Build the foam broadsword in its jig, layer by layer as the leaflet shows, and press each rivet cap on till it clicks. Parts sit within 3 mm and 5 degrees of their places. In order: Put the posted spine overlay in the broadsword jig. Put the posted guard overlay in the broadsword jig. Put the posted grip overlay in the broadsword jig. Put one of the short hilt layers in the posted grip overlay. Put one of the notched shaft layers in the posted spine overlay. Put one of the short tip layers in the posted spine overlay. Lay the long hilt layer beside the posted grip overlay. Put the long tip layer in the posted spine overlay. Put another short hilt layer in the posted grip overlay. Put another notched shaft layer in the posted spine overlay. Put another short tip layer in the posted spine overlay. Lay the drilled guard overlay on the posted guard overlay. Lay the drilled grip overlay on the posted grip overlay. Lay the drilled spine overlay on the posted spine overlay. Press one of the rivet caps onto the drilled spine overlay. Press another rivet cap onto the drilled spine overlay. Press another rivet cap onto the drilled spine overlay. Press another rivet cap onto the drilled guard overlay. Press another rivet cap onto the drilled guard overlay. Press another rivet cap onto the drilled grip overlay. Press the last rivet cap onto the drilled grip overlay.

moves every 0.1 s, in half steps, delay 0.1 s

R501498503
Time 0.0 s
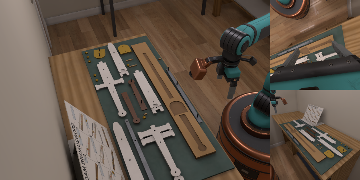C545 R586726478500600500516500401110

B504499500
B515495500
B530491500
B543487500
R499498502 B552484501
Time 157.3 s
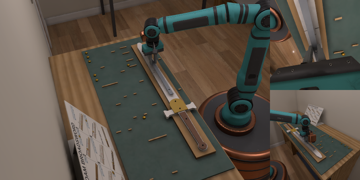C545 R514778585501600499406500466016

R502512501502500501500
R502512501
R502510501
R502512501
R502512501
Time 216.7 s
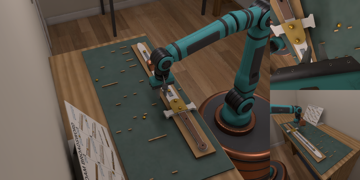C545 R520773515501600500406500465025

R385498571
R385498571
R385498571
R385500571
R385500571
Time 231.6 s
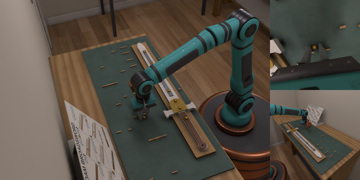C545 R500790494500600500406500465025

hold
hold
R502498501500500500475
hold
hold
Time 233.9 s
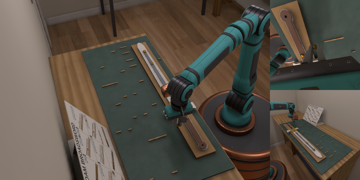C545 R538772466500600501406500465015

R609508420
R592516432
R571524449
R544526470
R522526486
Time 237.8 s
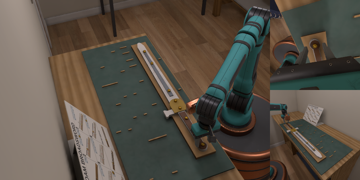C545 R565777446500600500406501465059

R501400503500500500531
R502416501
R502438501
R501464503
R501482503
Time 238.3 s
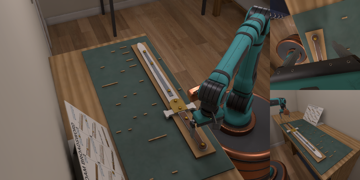C545 R565758446500600500406500465110

hold
hold
hold
hold
hold
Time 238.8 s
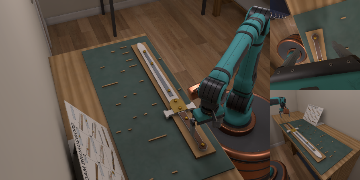C545 R564756446500600501406501465110

hold
hold
hold
hold
hold
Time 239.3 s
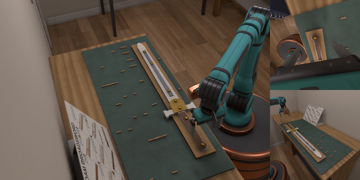C545 R564756446500600501406501465110

done
